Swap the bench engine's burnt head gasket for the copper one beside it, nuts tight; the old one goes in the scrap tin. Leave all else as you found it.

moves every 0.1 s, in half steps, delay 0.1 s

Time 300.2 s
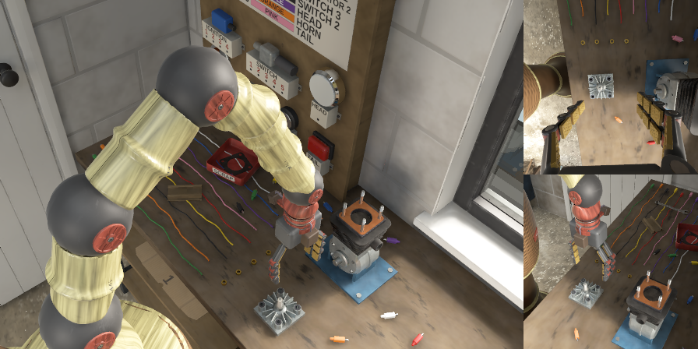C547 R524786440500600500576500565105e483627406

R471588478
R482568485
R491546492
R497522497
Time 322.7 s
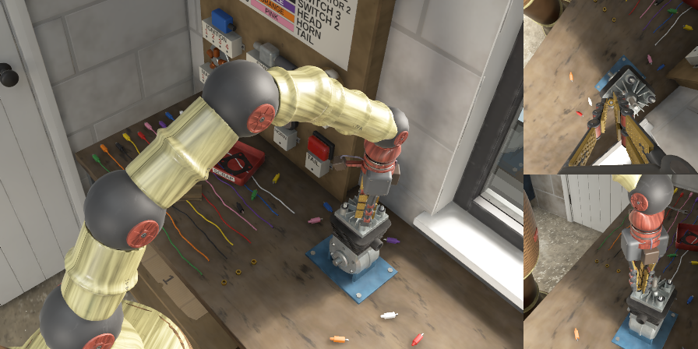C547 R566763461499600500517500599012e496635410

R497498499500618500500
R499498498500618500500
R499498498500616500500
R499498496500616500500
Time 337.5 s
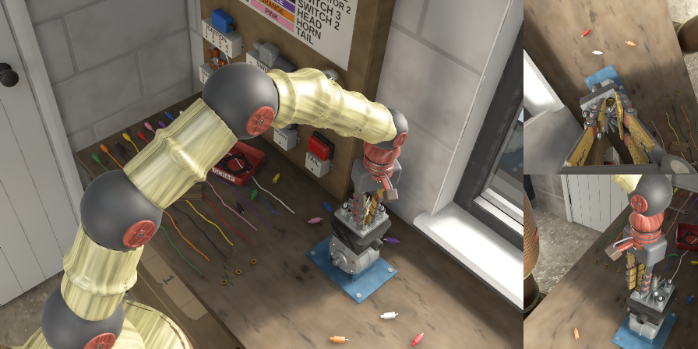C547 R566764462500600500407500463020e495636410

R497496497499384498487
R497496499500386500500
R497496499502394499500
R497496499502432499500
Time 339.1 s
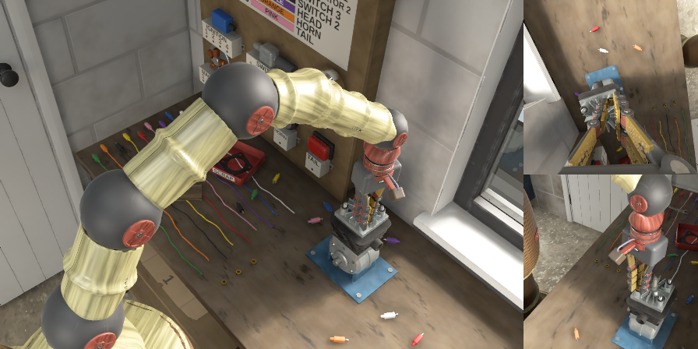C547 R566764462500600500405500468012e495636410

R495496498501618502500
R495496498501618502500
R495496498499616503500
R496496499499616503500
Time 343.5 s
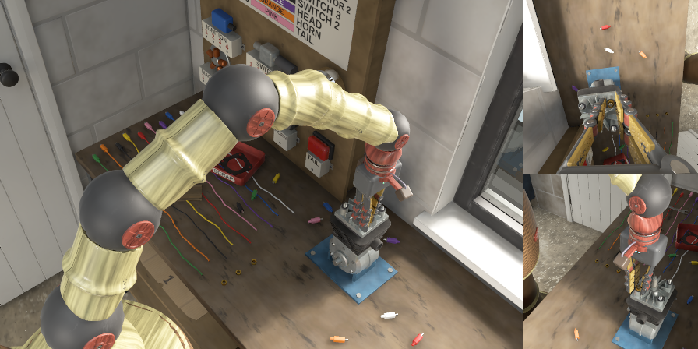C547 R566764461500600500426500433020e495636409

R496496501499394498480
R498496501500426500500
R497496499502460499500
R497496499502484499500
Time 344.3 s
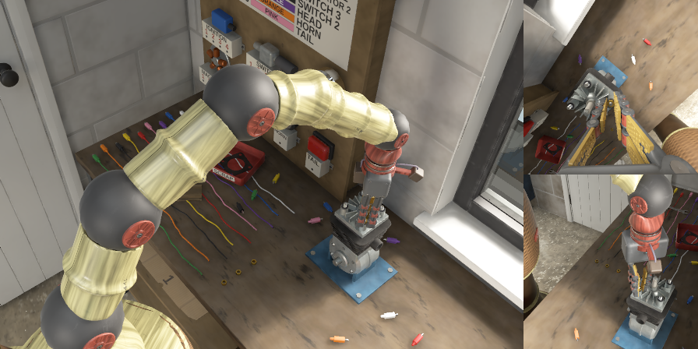C547 R566764462500600501487501401013e495637410

hold
R498496494498546501500
R498496494498594501500
R498496494498612501500
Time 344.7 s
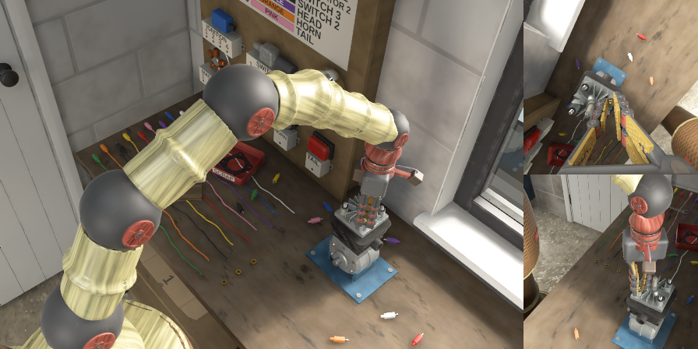C547 R566764462500600501464500407012e495637410

R496496493498612501500
R496496493498612501500
R496496493499614503500
R494496494499614503500
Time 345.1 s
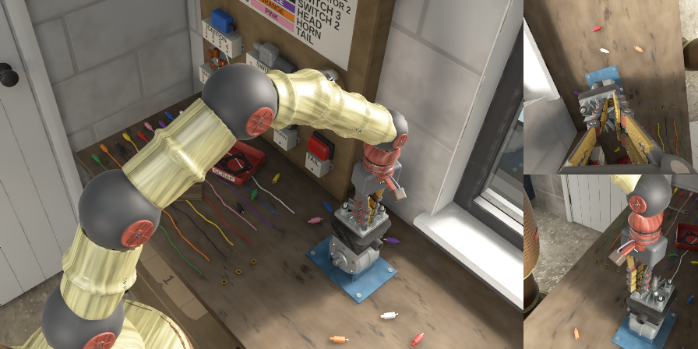C547 R566764461500600501407500464012e495636409

R494496494499614503500
R492496496499614503500
R492496496499614503500
R493496498499614503500
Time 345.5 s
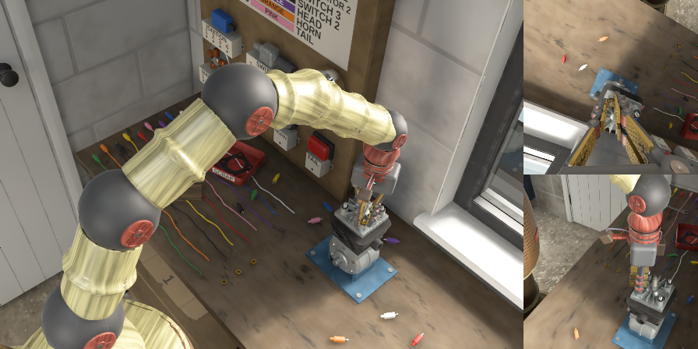C547 R566764461500600501412500547012e495636409

R493496498499612503500
R493496498501612502500
R494496500501612502500
R494496500501602502500
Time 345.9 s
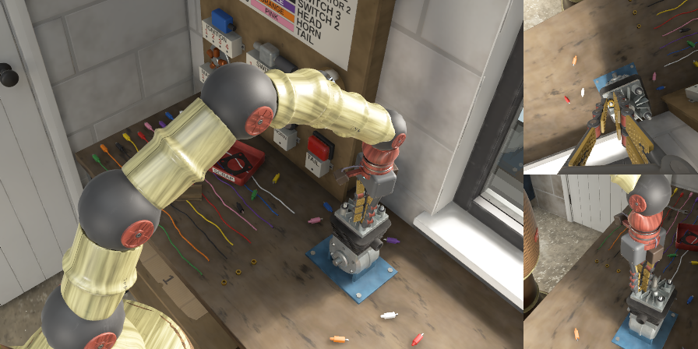C547 R565764461500600500486500599012e494636410

R494496500501590502500
R496496501501576502500
R496496501501564502500
R496496501501554502500
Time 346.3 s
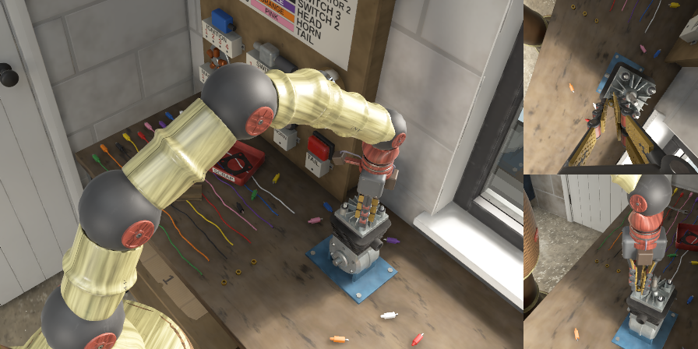C547 R565764462500600500538500593012e495636410

R496496501500544500500
R496496501500526500500
hold
hold
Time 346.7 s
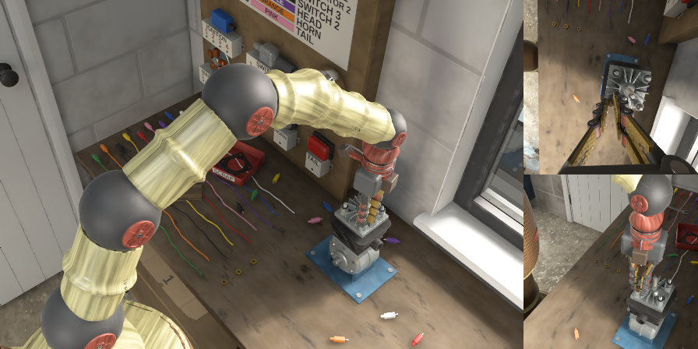C547 R565764462500600500560500580012e495636410

R496496501500540500500
R496496501500572500500
R496496501503554501500
hold
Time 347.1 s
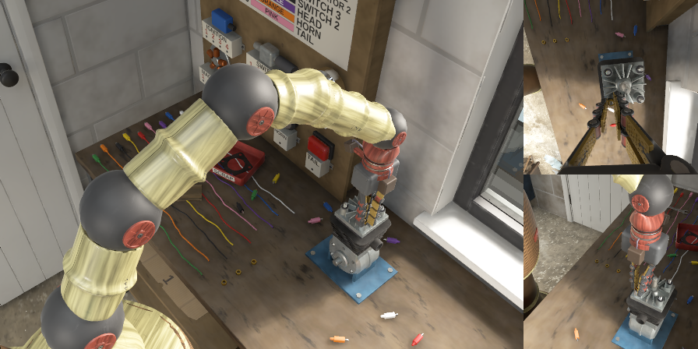C547 R566764462500600499582500558012e495636410

hold
R496496501500540500500
R497496503500574500500
R496496501500554500500
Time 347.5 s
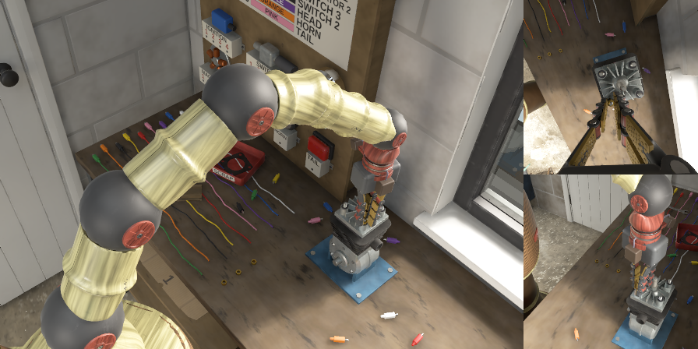C547 R566764462500600500595500531012e495636410

R496496501500520500500
hold
hold
R496496499503500501510
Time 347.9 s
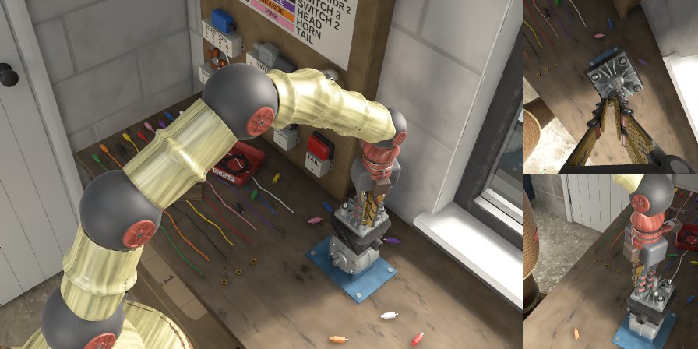C547 R566764462500600500597500523012e495636410

R496496499503498501508
R496496499500500500500
hold
hold
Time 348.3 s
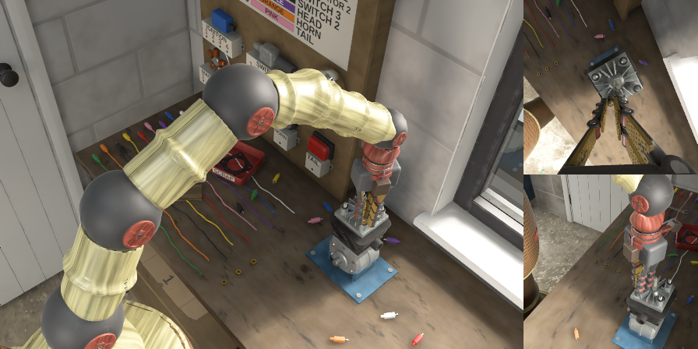C547 R566764462500600500597500524014e495636410

hold
hold
hold
hold
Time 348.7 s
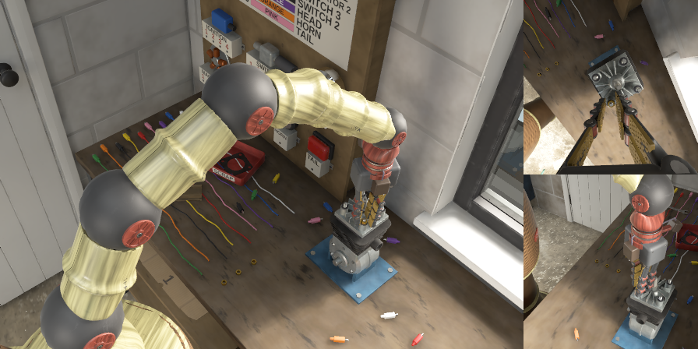C547 R565764462500600500597500524021e495636410

hold
R490470495500496500500
R479448488500488500500
R443456471502462499500
R407484452500434500500
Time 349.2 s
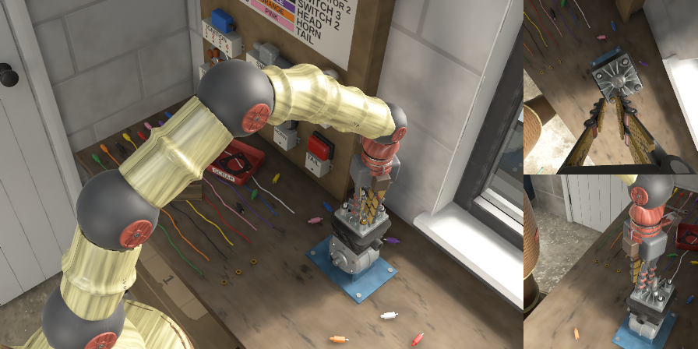C547 R563758461500600500595500531021e489630406

R387504448499418498500
R384518457499414498500
R387542473498412501500
R396560492499412503500
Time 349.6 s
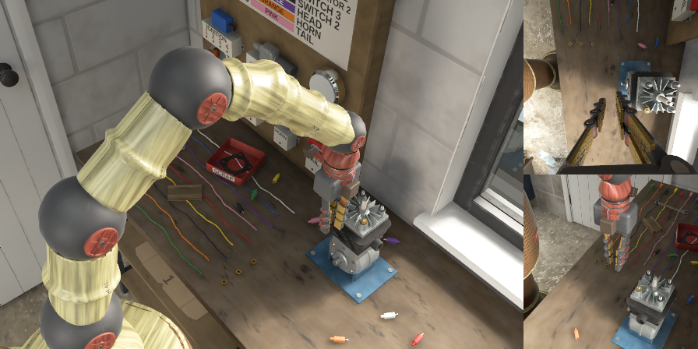C547 R538760451501600501560499580021e476623401

R409578512499414503500
R421588527500414500500
R430596537500412500500
R439600544500412500500
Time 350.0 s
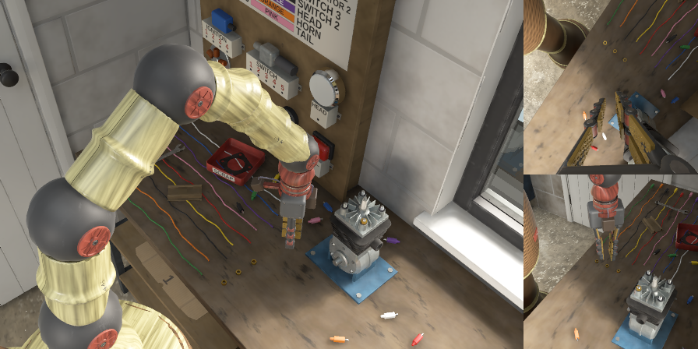C547 R521776455500600500506500600021e474626407

R444600547503414501500
R444598547503416501500
R448592545502420499500
R454582539502428499500
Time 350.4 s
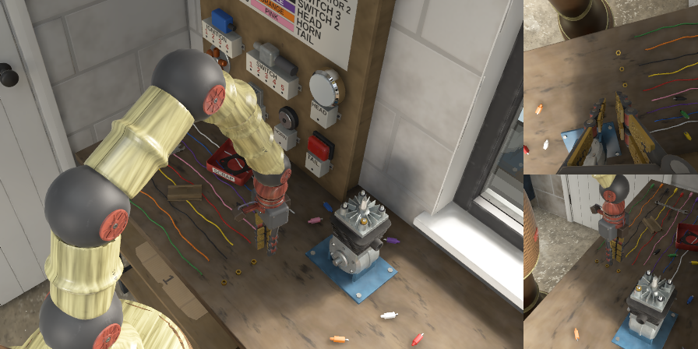C547 R509798465500600499443500582021e476640422

R467556526503450501500
R482530515504472501500
R494510506504488499500
hold
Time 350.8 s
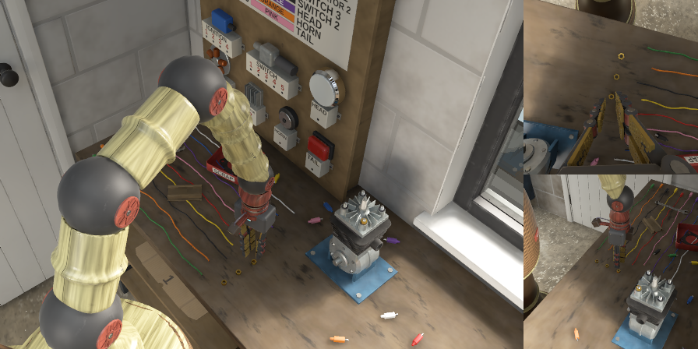C547 R502812472500600500416500554021e476649432

hold
hold
hold
R500496500
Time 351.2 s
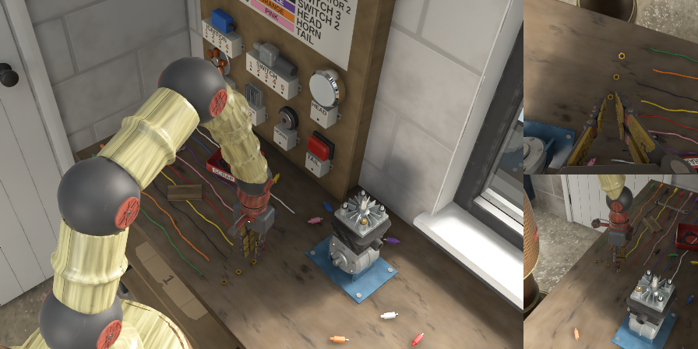C547 R501813472500600500415500553021e476650432

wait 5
R499498498
R501498497
hold
hold
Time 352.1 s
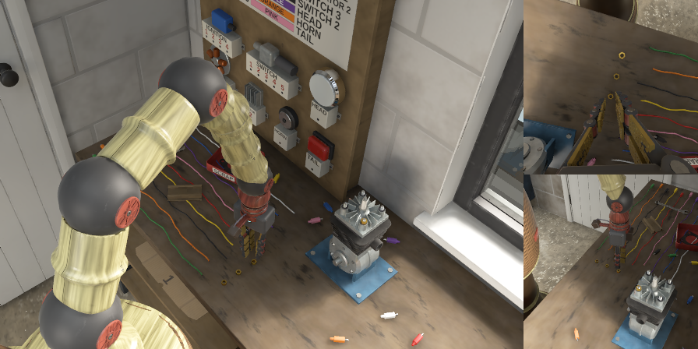C547 R502813472500600500415500553021e476650432

hold
R499514498500496500500
R499528498500494500500
R499532498500494500500
R500526500500498500500
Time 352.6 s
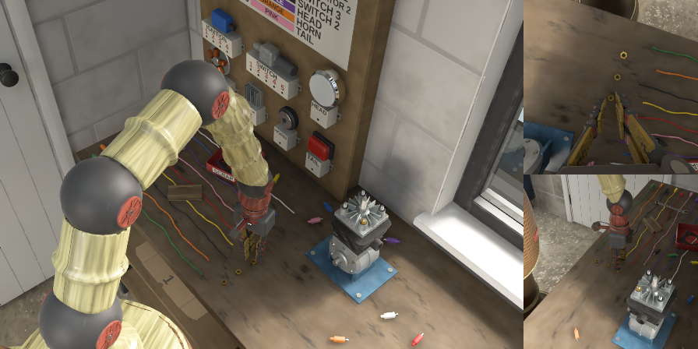C547 R502816472500600500414500551021e477653433

R499524498
R499520496
R499510498
hold
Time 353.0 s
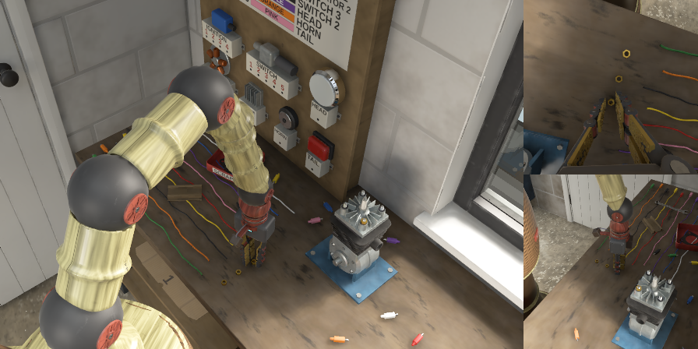C547 R502822472500600500413500550021e479658436

hold
R499496498500500500487
hold
R499498498
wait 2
R499496498
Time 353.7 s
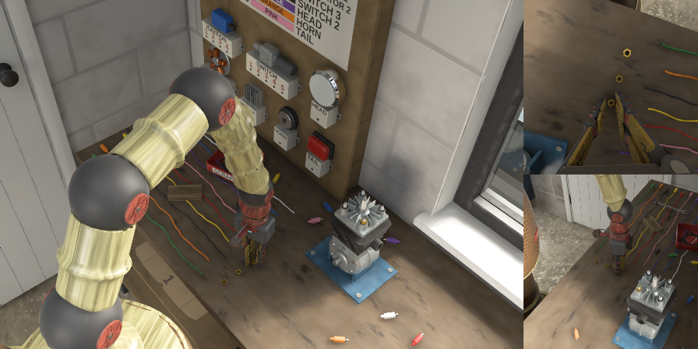C547 R502823472500600500413500550021e479658436

hold
hold
hold
hold
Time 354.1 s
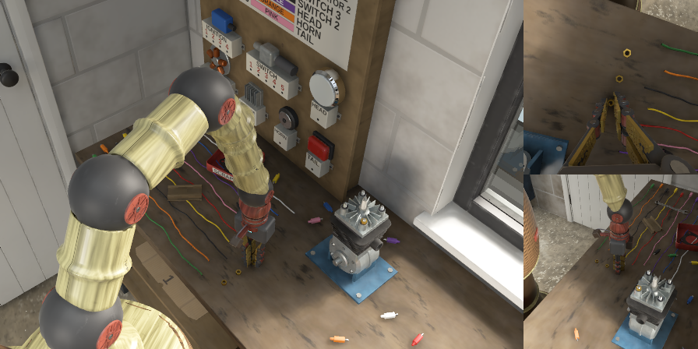C547 R502823472500600500413500550013e479658436

hold
hold
R502472499
R506444500500496500500
